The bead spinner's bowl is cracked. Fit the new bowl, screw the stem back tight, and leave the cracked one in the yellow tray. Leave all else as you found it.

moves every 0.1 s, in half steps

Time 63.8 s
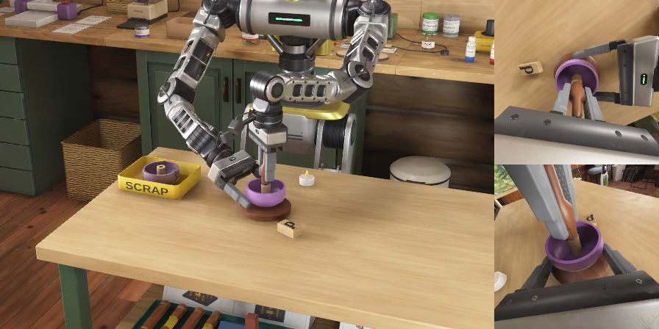C524 R510697644568543440434500425092e452669746 L511684643500600500465500594025e564641690

hold
hold
L501506496500548500500
L501506496500598500500
L499506496500618500500
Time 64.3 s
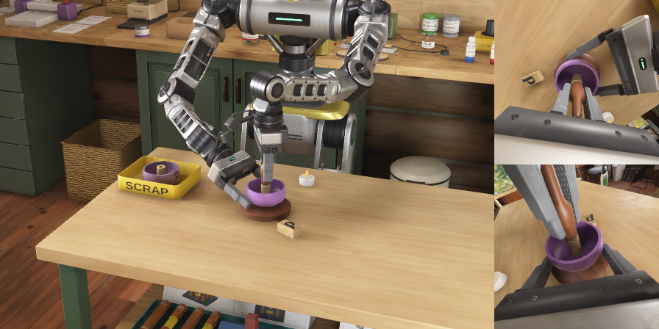C524 R510697644568543440434500425092e452669746 L511684643500600500498500600025e565640690

L499506496500620500500e501496498
L499506496500620500500
L499506496500620500500
L499506496500620500500
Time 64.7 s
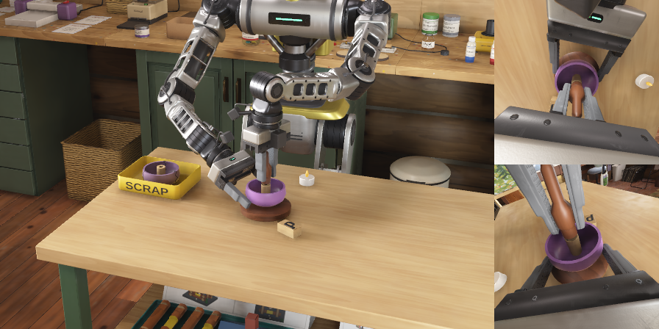C524 R510697644568543440434500425092e452669746 L511684643500600500568500573025e565638689

L497506497500620500500
L497506497500620500500
L497504497500620500500
L498504499500620500500
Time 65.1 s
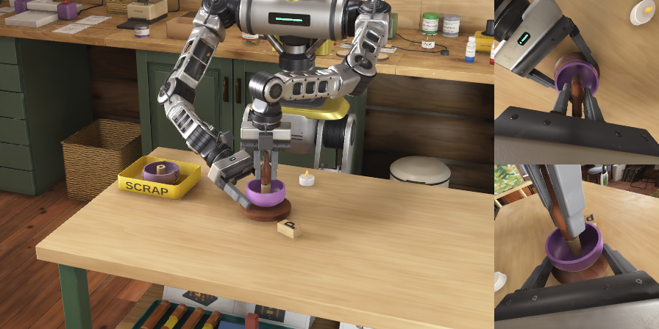C524 R510697644568543440434500425092e452669746 L511684642500600500598500482025e566636688

L498504499500620500500
L498504499500620500500
L498504501500620500500e499500498
L498504501500620500500
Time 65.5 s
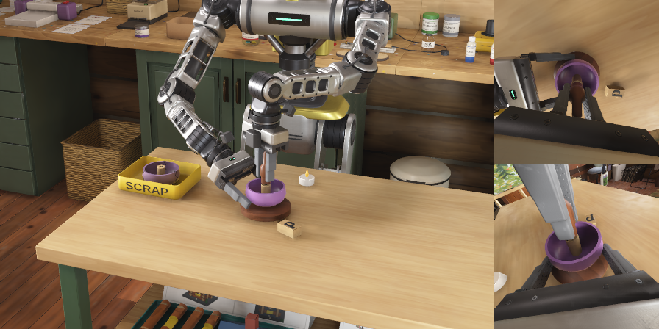C524 R510697644568543440434500425092e452669746 L510684643500600500548500413025e566634688

L498504501500620500500
L500502500500620500500
L500502500500618500500
L500502500500618500500
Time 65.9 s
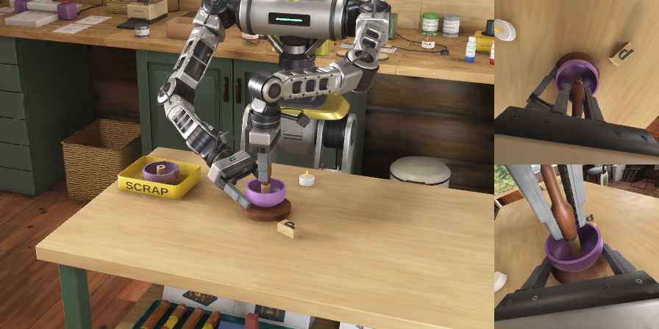C524 R510697644568543440434500425092e452669746 L510684643500600500473500404025e568633687

L500502500500620500500
L502502499500620500500
L502502499500618500500
L502502499500618500500
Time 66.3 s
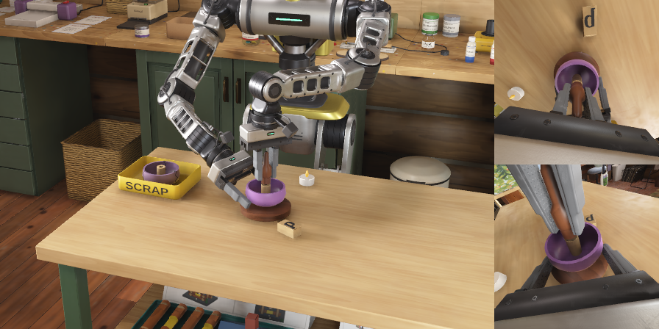C524 R510697644568543440434500425092e452669746 L511684643500600500408500460025e569631686

L501502498500618500500
L501500498500618500500e499498498
L501500498500612500500
L501500498500570500500
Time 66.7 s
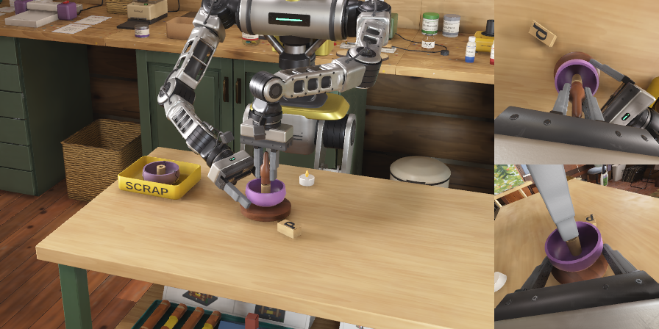C524 R510697644568543440434500425092e452669746 L511684643500600500410500544025e569631686

L501500498500526500500
hold
hold
L499500498500500500519
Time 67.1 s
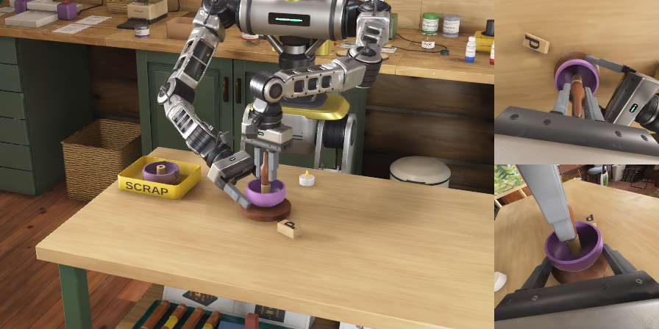C524 R510697644568543440434500425092e452669746 L511684643500600500422500562025e569630686

hold
hold
hold
L499502498500492500500
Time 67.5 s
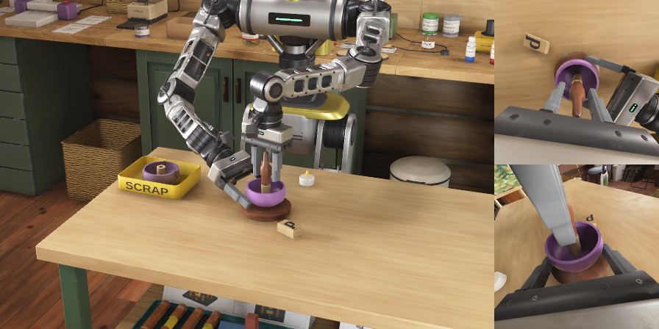C524 R510697644568543440434500425092e452669746 L511683643500600500422500562044e569630686

L499502498500450500500
L500502500502404499500
L500502500502384499500
L499504498500380500500
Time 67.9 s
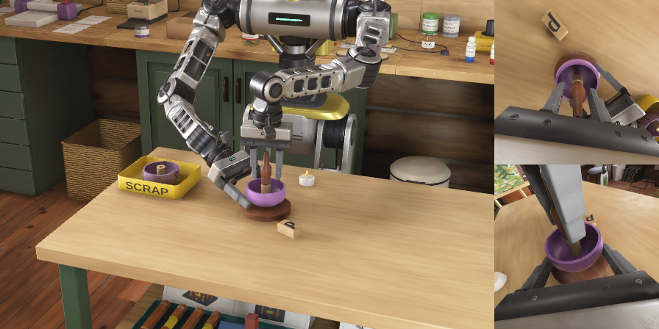C524 R510697644568543440434500425092e452669746 L511683643500600500402500520044e569631686

L499502498500378500500e497514503
L499502498500378500500
L501502498500380500500
L501502498500380500500
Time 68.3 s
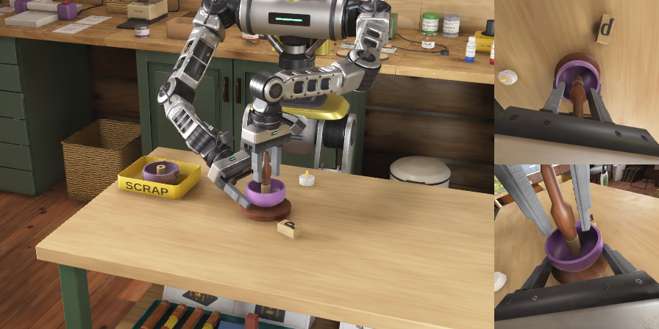C524 R510697644568543440434500425092e452669746 L511684643500600500431500428044e569633687

L499502498500378500500
L499502498500378500500
L499500498500380500500
L499502498500380500500
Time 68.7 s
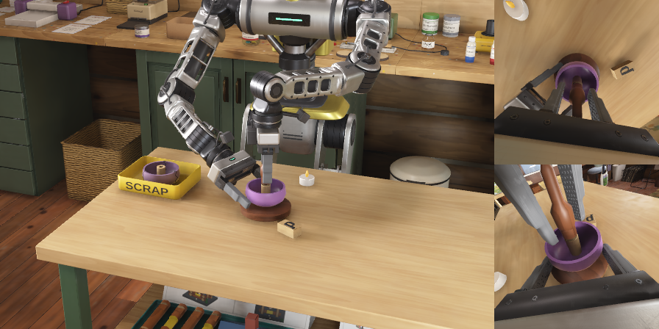C524 R510697644568543440434500425092e452669746 L511684643500600500514500401044e568634687

L499502498500380500500
L500502500500378500500e495514503
L499502498500378500500
L498502499500380500500
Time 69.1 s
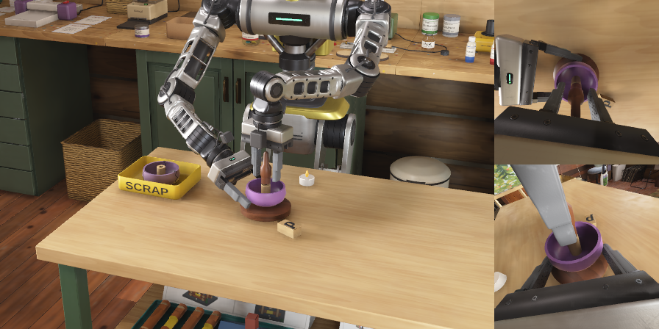C524 R510697644568543440434500425092e452669746 L511684643500600500586500450044e568636688

L499502498500380500500
L499502498500380500500
L499502498500380500500
L500502500502378499500
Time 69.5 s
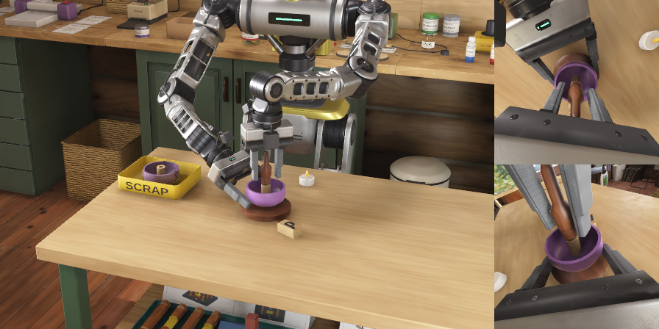C524 R510697644568543440434500425092e452669746 L511684643500600500593500536044e567638688

L500502500502378499500e491512506
L499502498500388500460
L499502498500430500460
L502502499500474500473
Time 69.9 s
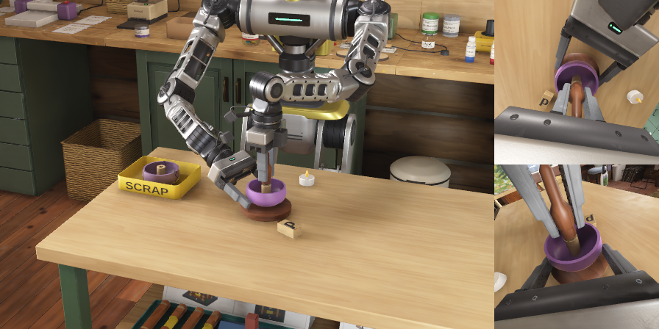C524 R510697644568543440434500425092e452669746 L511684643500600500544500590025e565640689

hold
L500502500502508499500
L500502500502550499500
L500502500500596500500
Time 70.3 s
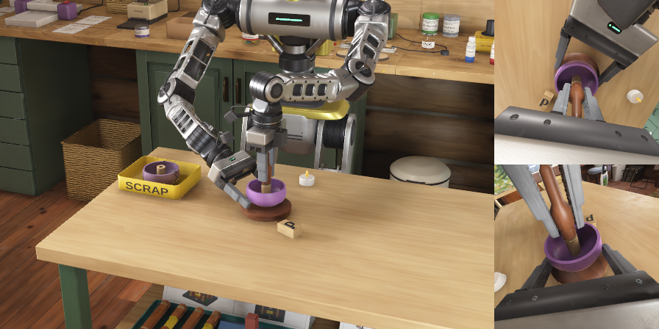C524 R510697644568543440434500425092e452669746 L511684643500600500554500584025e565639689

L502502499500620500500
L502502499500624500500
L500502500500624500500
L500502500500622500500
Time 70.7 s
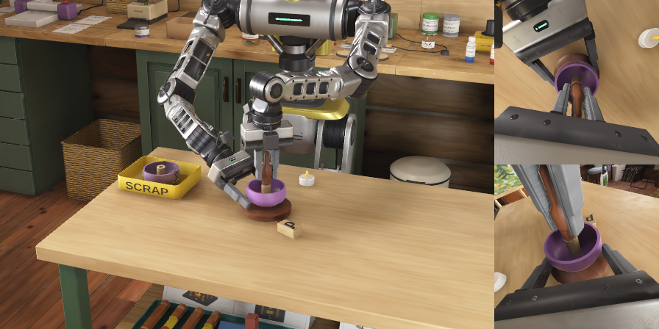C524 R510697644568543440434500425092e452669746 L511684643500600500599500511025e567637688

L500502500500622500500e504498499
L500502500500624500500
L500502500500624500500
L500502500500624500500
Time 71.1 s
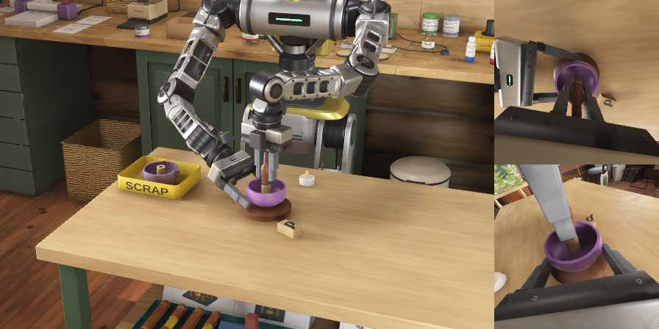C524 R510697644568543440434500425092e452669746 L511684643500600500571500429025e567636688

L500502500500624500500
L500502500500624500500
L500502500500624500500
L500502500500624500500
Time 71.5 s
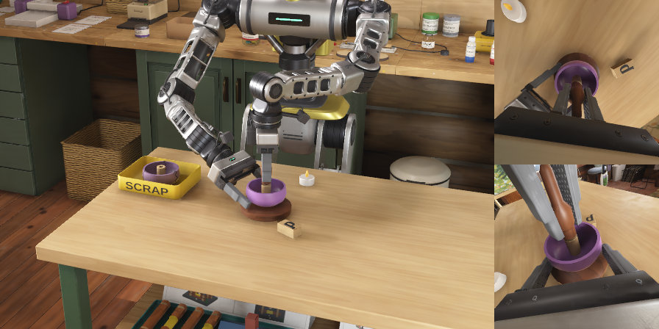C524 R510697644568543440434500425092e452669746 L511684643500600500489500401025e568633687

L500502500500624500500
L500502500500622500500
L500502500500622500500e502500499
L500502500502624499500
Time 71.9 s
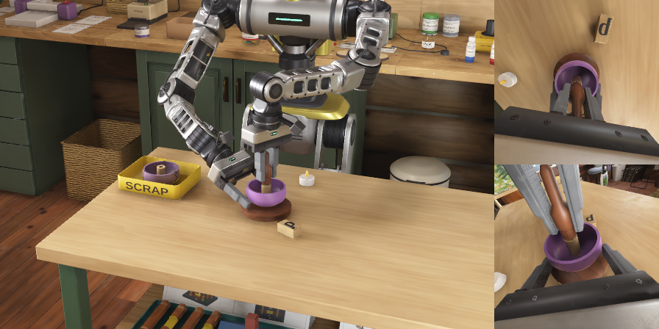C524 R510697644568543440434500425092e452669746 L511684643500600500415500447025e569632686

L500502500502624499500
L501502502500624500500
L501502502500622500500
L501502502502614499500
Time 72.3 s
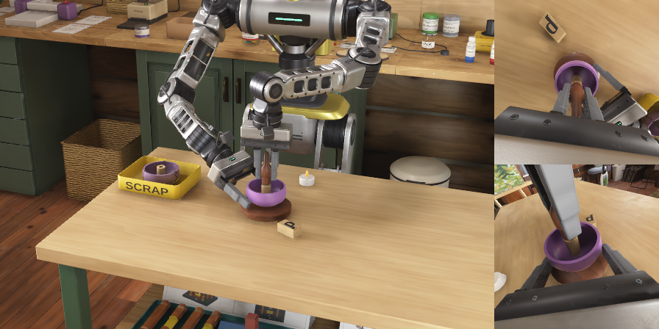C524 R510697644568543440434500425092e452669746 L511684643500600500406500534025e569631686

L500502500502572499500
L501502502502528499500
hold
hold
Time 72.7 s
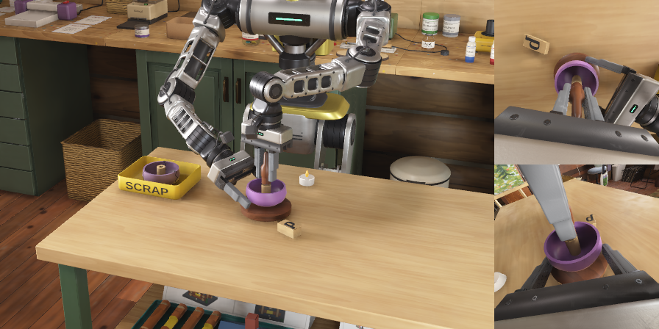C524 R510697644568543440434500425092e452669746 L511684643500600500422500562025e569630686

L502502501500500500519
hold
hold
hold
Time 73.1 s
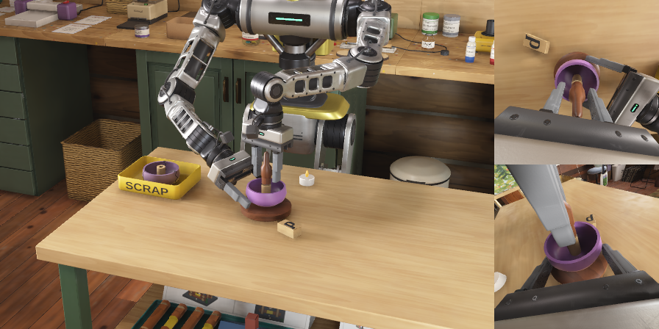C524 R510697644568543440434500425092e452669746 L511684643499600499422500562044e570630686

L498502499502490499500
L498500499502450499500
L499500498500406500500
L501502498500384500500
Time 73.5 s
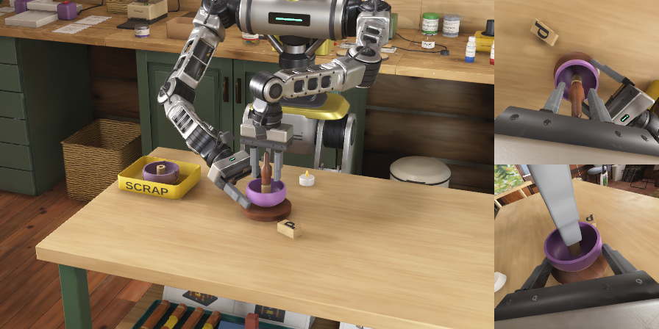C524 R510697644568543440434500425092e452669746 L511684643500600500405500531044e569630686

L499502498500380500500e497512503
L499502498500378500500
L499502498500378500500
L501502498500378500500
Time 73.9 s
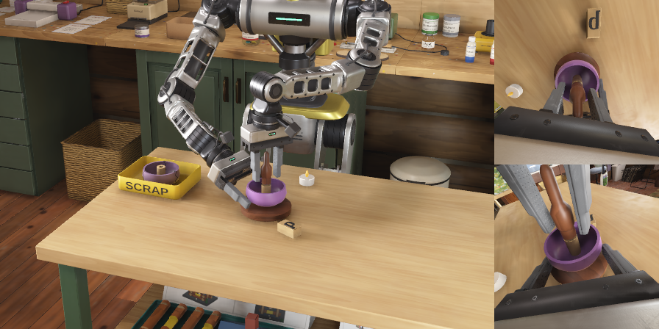C524 R510697644568543440434500425092e452669746 L511684643500600500417500445044e569632686

L499502498500380500500
L499500498500380500500
L499500498500380500500
L499502498500378500500
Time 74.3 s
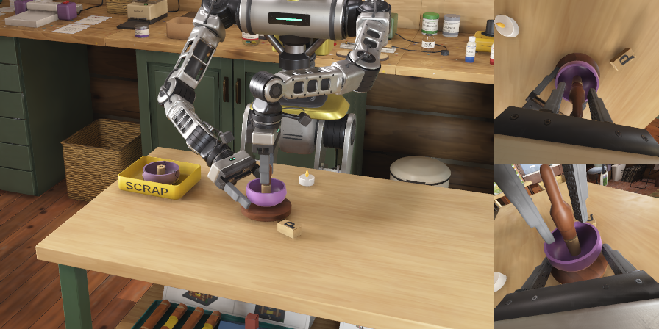C524 R510697644568543440434500425092e452669746 L511684643500600500480500402044e568633687

L499502498500378500500e495514503
L499502498500380500500
L499502498500380500500
L499500498500380500500
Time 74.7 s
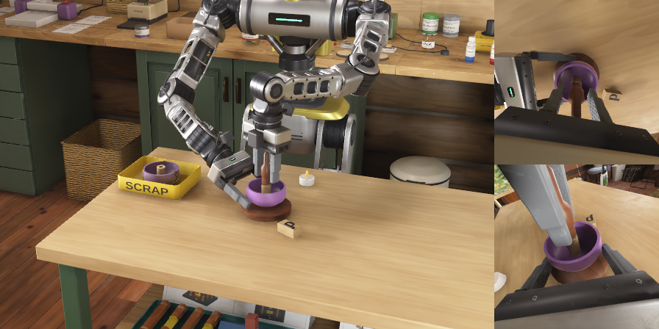C524 R510697644568543440434500425092e452669746 L511684643500600500573500431044e568636687

L500502500500378500500
L500502500500378500500
L499502498500380500500
L499500498500380500500
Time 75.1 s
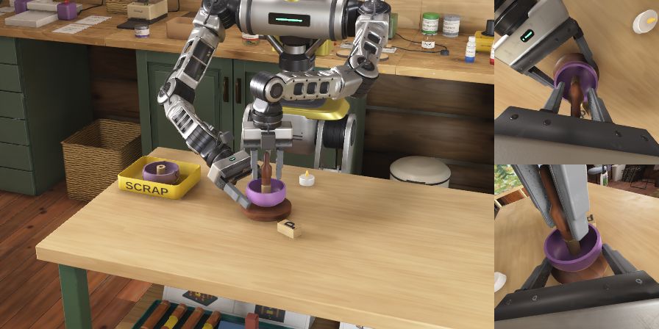C524 R510697644568543440434500425092e452669746 L511684643500600500599500514044e567637688

L499500498500378500500e489512505
L499502498500378500500
L499504498500388500460
L499502498500430500460
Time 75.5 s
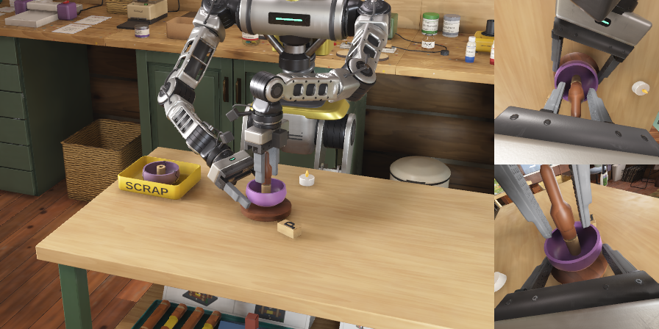C524 R510697644568543440434500425092e452669746 L511684643500600500560500580043e566639689

L499502498502474499471
L500502500
L500502500500508500500
L500502500500550500500
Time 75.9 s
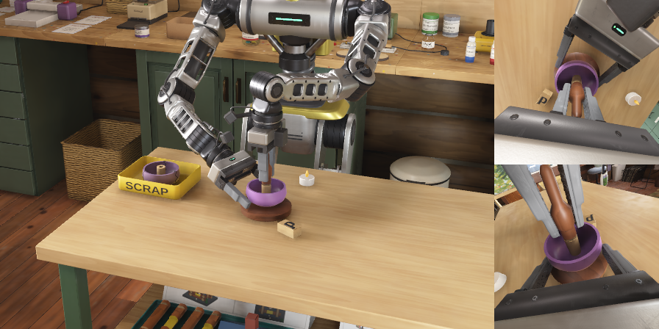C524 R510697644568543440434500425092e452669746 L511684643500600500544500590025e566640689

L500502500502596499500
L500502500502618499500
L500502500500622500500
L500502500500624500500
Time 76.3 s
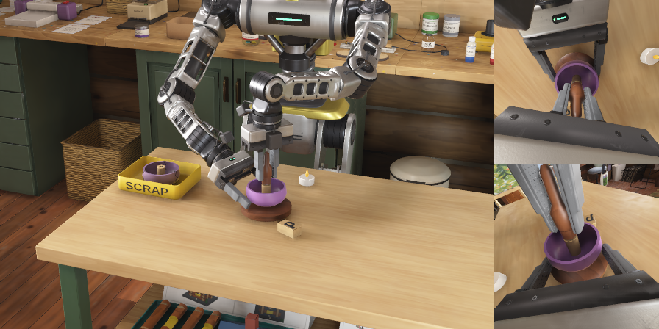C524 R510697644568543440434500425092e452669746 L511684643500600500594500533025e567637688

L500502500502624499500e499494498
L500502500500622500500
L500502500500622500500
L500502500500622500500
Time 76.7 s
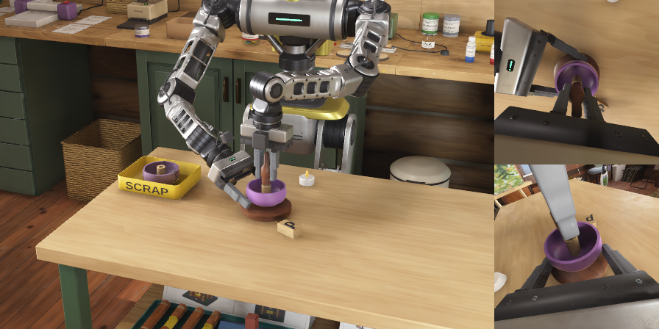C524 R510697644568543440434500425092e452669746 L511684643499600500590500456025e567636688

L500502500500622500500
L502502499499622498500
L502502499499622498500
L502502499500622500500
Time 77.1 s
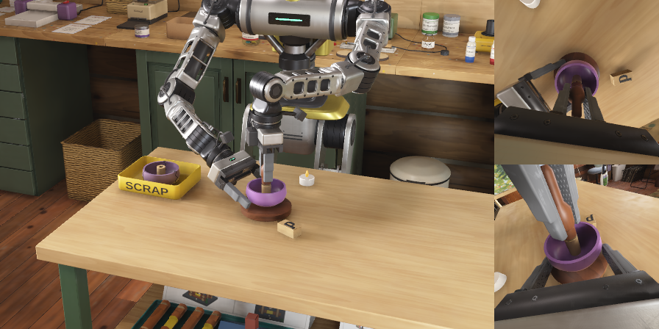C524 R510697644568543440434500425092e452669746 L511684643500600500511500401025e568634687

L502502499500622500500
L502502499499622498500e500500500
L502502499500622500500
L502502499500622500500
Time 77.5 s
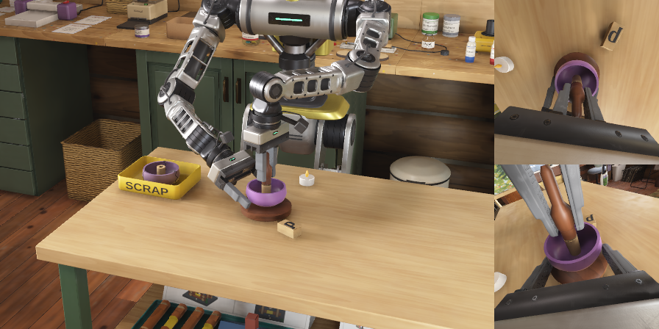C524 R510697644568543440434500425092e452669746 L511684643500600500429500430025e569633687

L501502498500622500500
L501502498500622500500
L501502498500620500500
L501502498500620500500
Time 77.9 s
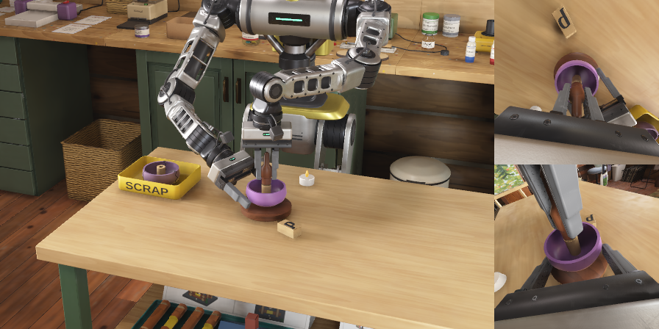C524 R510697644568543440434500425092e452669746 L511684643500600500400500502025e569631686

L499502498500614500500
L499502498500572500500
L499502498500526500500
hold
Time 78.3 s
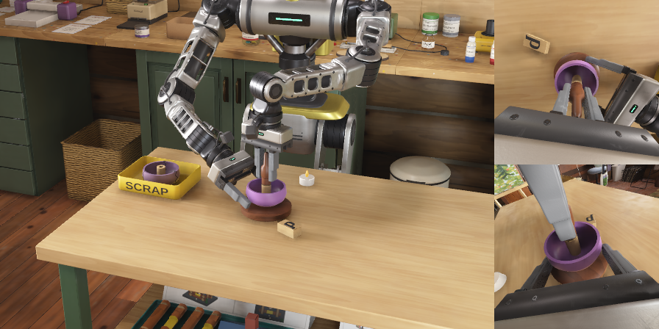C524 R510697644568543440434500425092e452669746 L511684643500600500422500562025e569630686

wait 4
L499504498
hold
hold
L499504498500500500519
hold
hold
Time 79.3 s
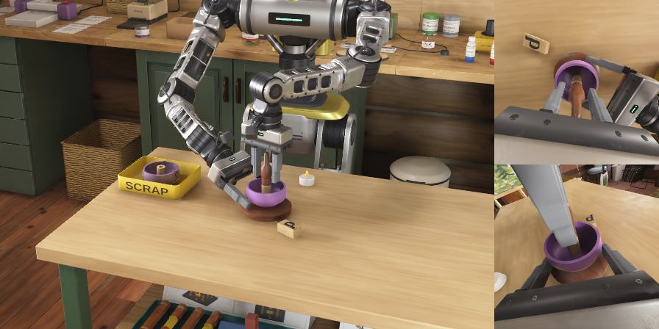C524 R510697644568543440434500425092e452669746 L511684643500600500422500562044e569630686

hold
L499500498500474500500
L499500498500426500500
L500502500500390500500
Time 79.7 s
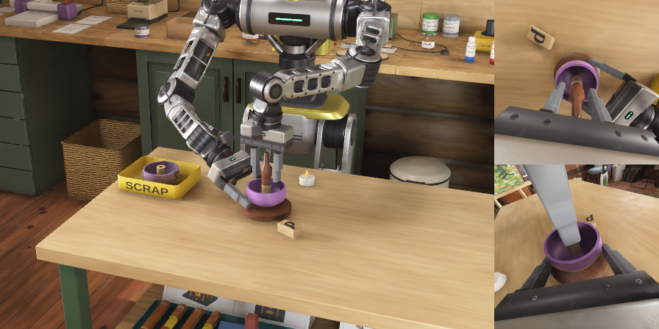C524 R510697644568543440434500425092e452669746 L511684643500600500409500541044e569630686

L500502500500380500500e496512501
L499502498500380500500
L499502498500380500500
L499500498500378500500
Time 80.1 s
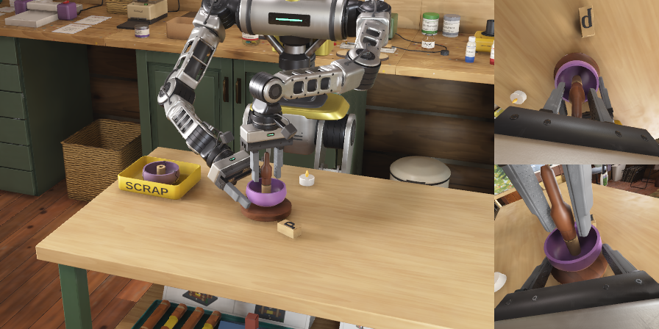C524 R510697644568543440434500425092e452669746 L511684643500600500406500465044e568632686

L499500498500378500500
L499502498500380500500
L499502498500380500500
L498502501500378500500
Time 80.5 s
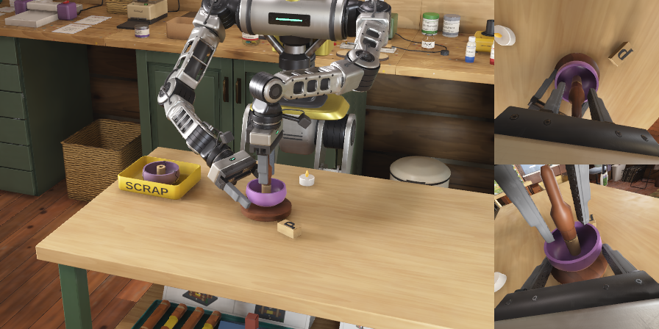C524 R510697644568543440434500425092e452669746 L511684643500600500469500405044e568633687

L500502500500378500500e499514504
L499502498498380501500
L499502498500380500500
L499500498500380500500
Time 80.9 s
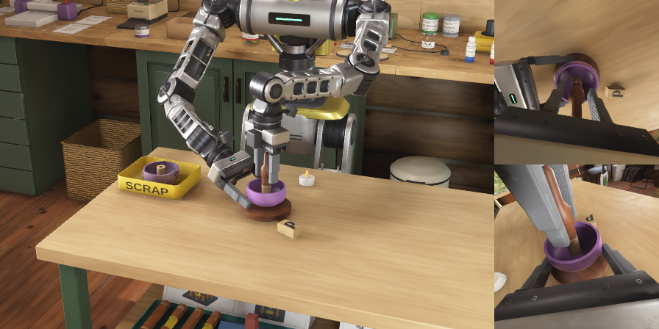C524 R510697644568543440434500425092e452669746 L511684643500600500565500424044e568635687

L499500498500378500500
L499502498500378500500
L499502498500380500500
L499502498500380500500e493514506
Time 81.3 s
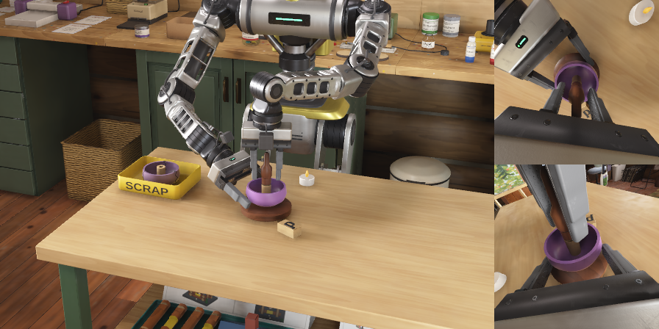C524 R510697644568543440434500425092e452669746 L511684643500600500600500492044e567637688

L499502498500380500500
L500502500500378500500
L500502500500378500500
L499500498502406499460
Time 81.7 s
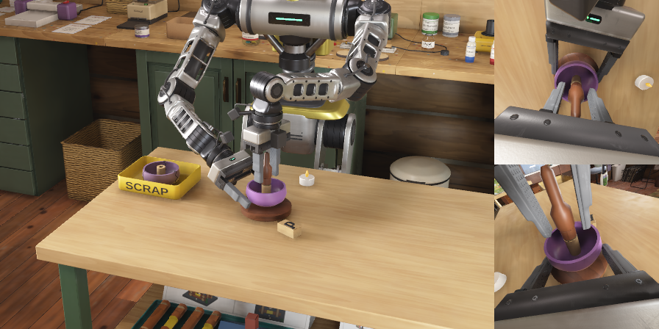C524 R510697644568543440434500425092e452669746 L511684643500600500559501580044e566639689

L499500498502454499460
L499502498500488500465
hold
L499502498500528500500
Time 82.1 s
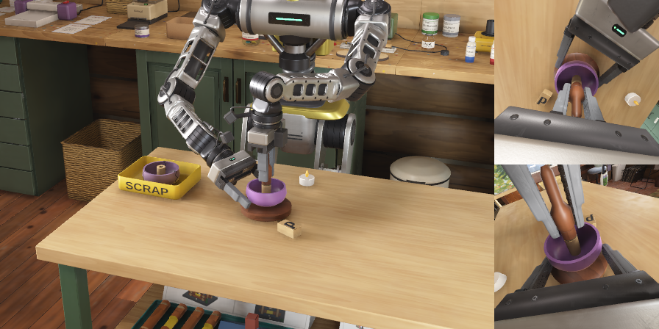C524 R510697644568543440434500425092e452669746 L511684643500600500542500591025e565639689

L499502498500576500500
L500502500500610500500
L500502500500620500500
L499502498500620500500
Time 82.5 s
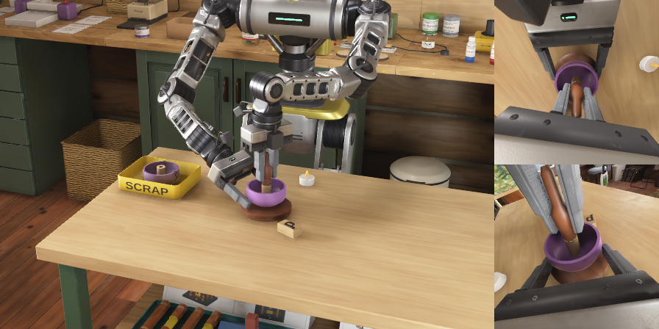C524 R510697644568543440434500425092e452669746 L511684643500600500590500543025e567637688

L499502498500620500500e501496498
L499502498500620500500
L499502498500622500500
L500502500500622500500
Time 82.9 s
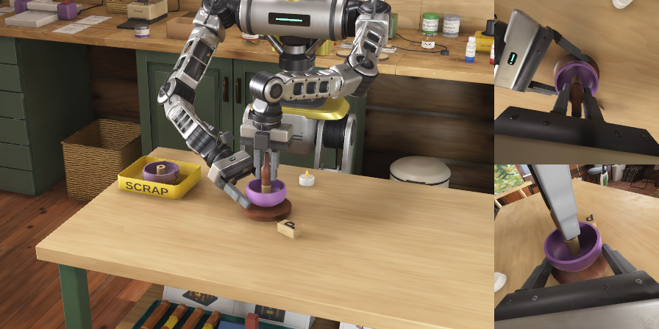C524 R510697644568543440434500425092e452669746 L511684643500600500590500456025e567636688

L500502500500622500500
L500502500500620500500
L499502498500620500500
L500502500500622500500
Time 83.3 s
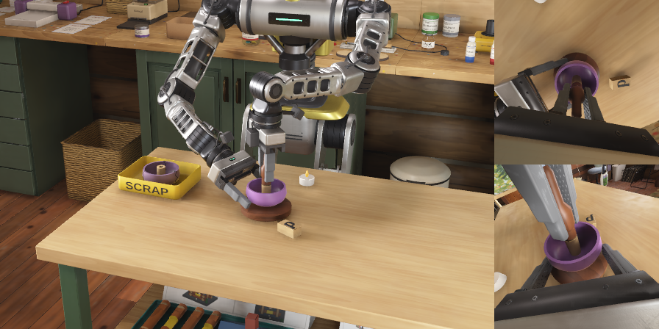C524 R510697644568543440434500425092e452669746 L511684643500600500522500402025e568634687

L500502500500622500500
L500502500500620500500e499500498
L500502500500620500500
L500502500502622499500
